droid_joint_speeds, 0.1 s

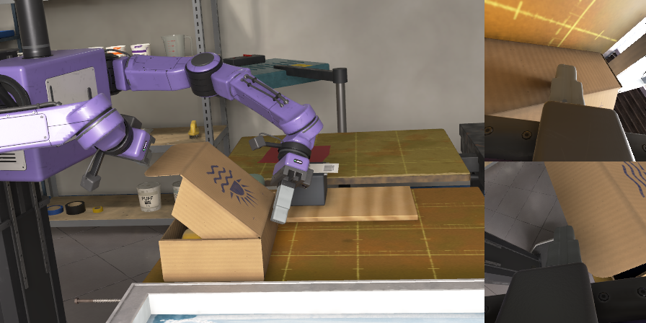R joints 126 88 55 123 -13 -77 -38, 388 -195 228, -6 85 -52, 98 -5 -19, 0. L joints 91 3 64 44 -9 -70 69, 608 -68 69, -12 -62 -77, 52 -70 49, 0. Torso joints 714. Base. Camera 948 -1259 527, -31 91 -26, 95 30 -8

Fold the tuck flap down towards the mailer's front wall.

[0.00, 0.00, 0.00, 0.00, 0.00, 0.00, 0.00, 1.00, 0.00, 0.00, 0.00, 0.00, 0.00, 0.00, 0.00, 1.00, 0.000, 0.000, 0.000, 0.00]
